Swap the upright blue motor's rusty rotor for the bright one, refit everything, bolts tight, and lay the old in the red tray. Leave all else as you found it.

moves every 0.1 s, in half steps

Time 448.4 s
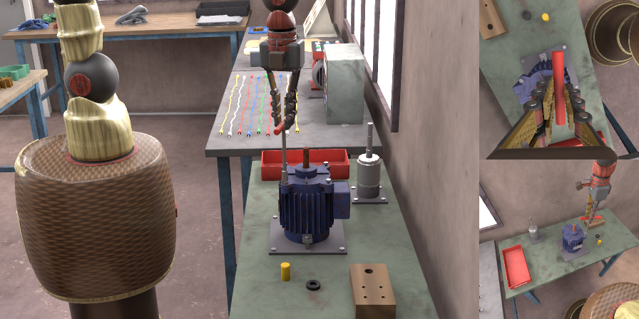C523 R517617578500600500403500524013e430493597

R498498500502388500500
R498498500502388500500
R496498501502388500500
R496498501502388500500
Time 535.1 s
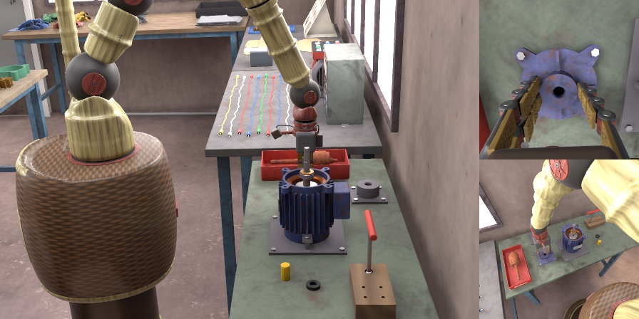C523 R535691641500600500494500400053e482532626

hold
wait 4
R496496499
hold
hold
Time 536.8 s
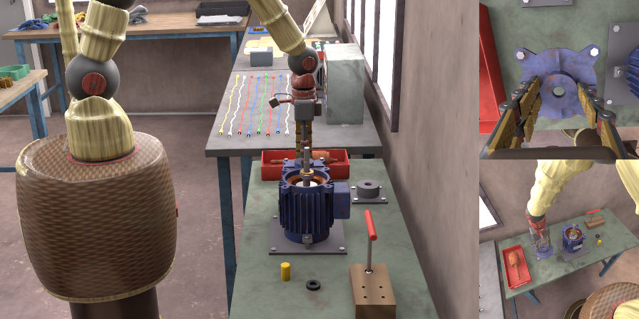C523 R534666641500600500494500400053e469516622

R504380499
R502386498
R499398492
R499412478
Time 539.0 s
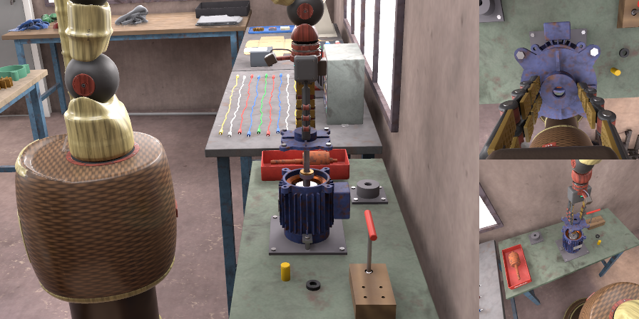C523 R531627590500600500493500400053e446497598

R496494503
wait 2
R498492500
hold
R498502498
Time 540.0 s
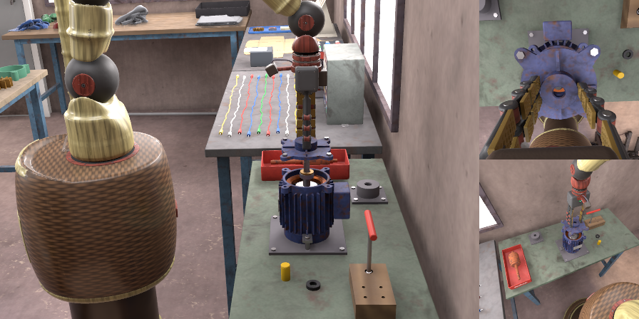C523 R531634590499600500494500400053e450499598

R498536500
R496538501
R496540501
R498534500
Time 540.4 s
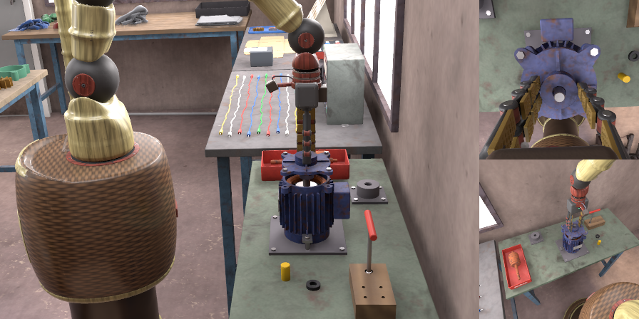C523 R531644590500600500494500400053e455503597

R496526501
R496516501
R498504500
R498498500
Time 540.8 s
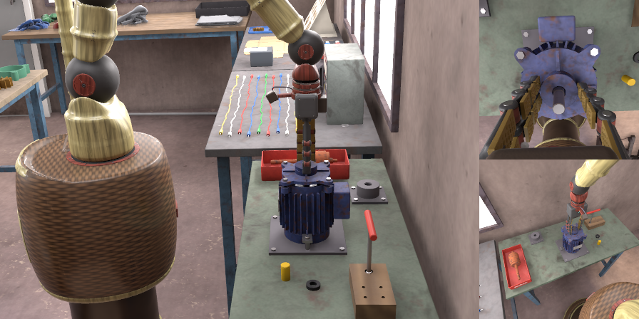C523 R531649590500600500494500400053e458505597

R498496500
R498496500
R498496500
R498496500
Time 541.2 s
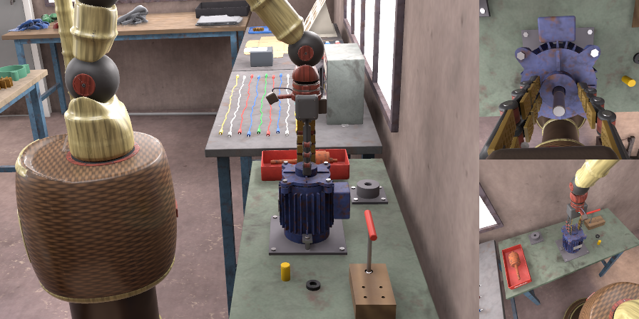C523 R531650590500600500494500400053e458505597

R498498500
R498498500
R498500500
R498502500
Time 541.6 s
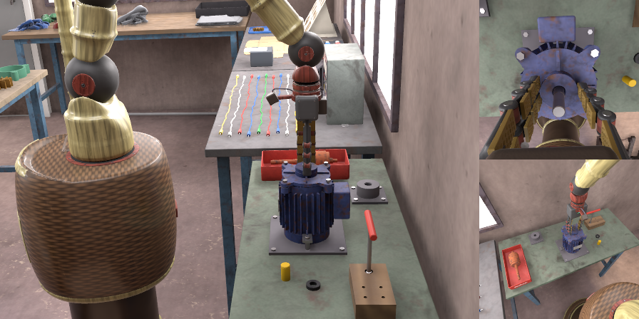C523 R531650590500600500494500400053e459506597

hold
hold
R498498500
R498498500500500500513
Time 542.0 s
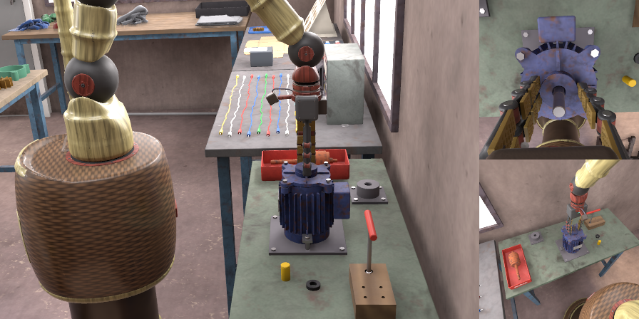C523 R531650590500600500494500400053e459506597

hold
hold
hold
hold
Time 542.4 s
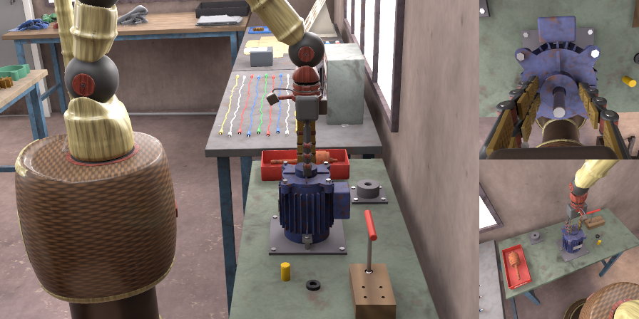C523 R531650590500600500494500400061e459506597

hold
R496494501
R496478501
R492464503
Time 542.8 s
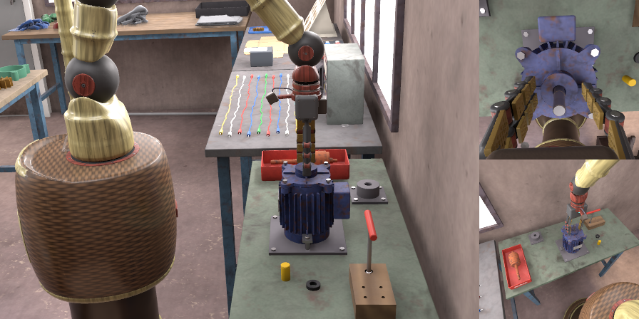C523 R531649590500600500494500400066e458505597

R483466507500496500500
R469478512500490500460
R456490520500484500500
R454496529500480500500
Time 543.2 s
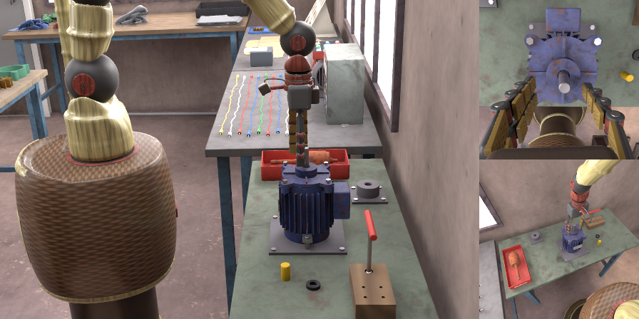C523 R526644593500600500501500400066e451501599

R461502540500478500500
R475506548500476500500
R484506547500478502500
R489506538502482502500
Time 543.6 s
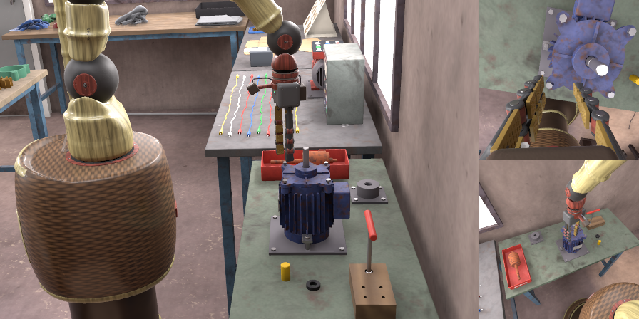C523 R520646601500600499515499401042e448500603

R495502521
hold
hold
R498498498500500500500
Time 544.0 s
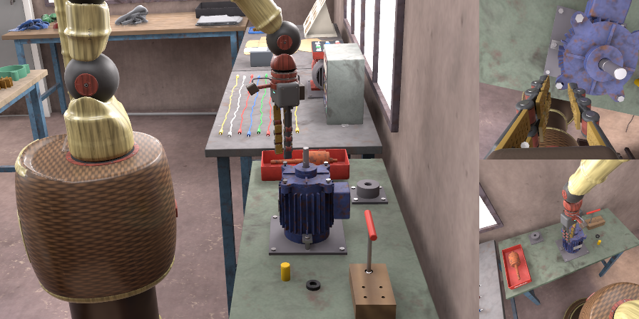C523 R519646605500600500521500402026e448500603

hold
hold
hold
R498498498500514500500
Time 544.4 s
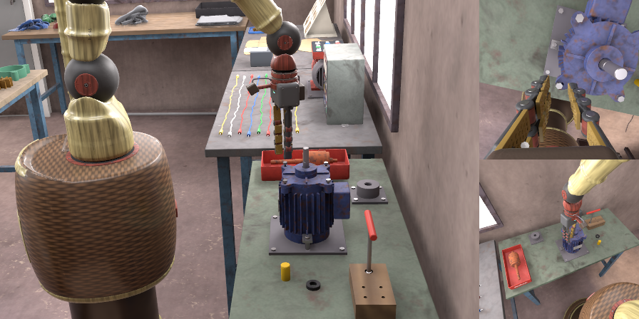C523 R519647605500600500521500402026e449500604

R498500498500528500500
R496502499500536498500
R496502499500536498500
R496502499500536500500
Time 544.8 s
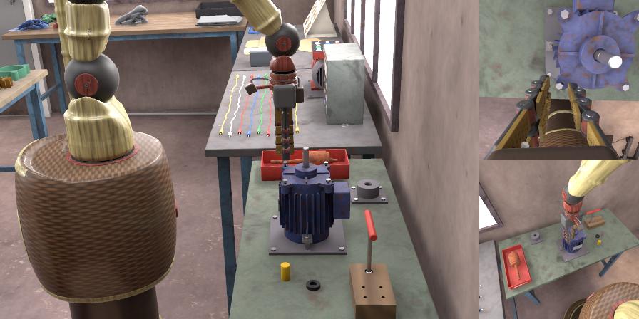C523 R519647605500600500501500400026e448500604

R496502499500536500500
R498504498500534500500
R498506498500530500500
R498514498500518500500
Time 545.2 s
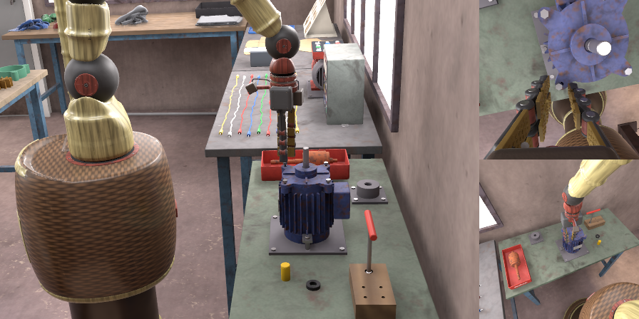C523 R519649605500600500473500404026e450501604

R496520499
R498514498
R498504498
hold
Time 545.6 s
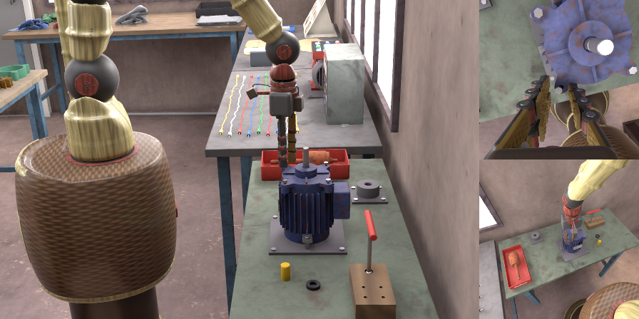C523 R519652605500600500471500404026e452503603

R496496499500500500474
R498496500
hold
hold
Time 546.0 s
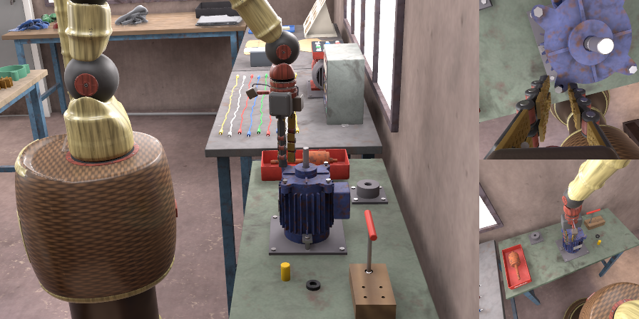C523 R519652605500600500471500404026e452503604

hold
hold
hold
hold
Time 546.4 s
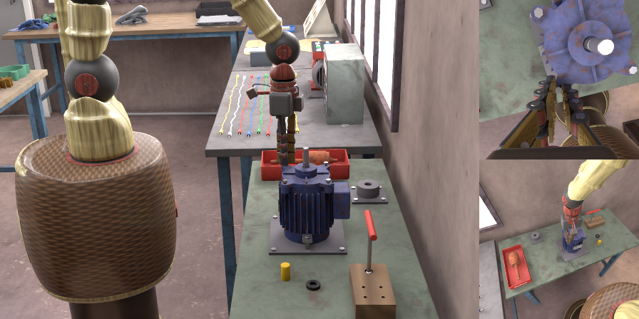C523 R519652605500600500471500404008e452503604

hold
hold
hold
hold
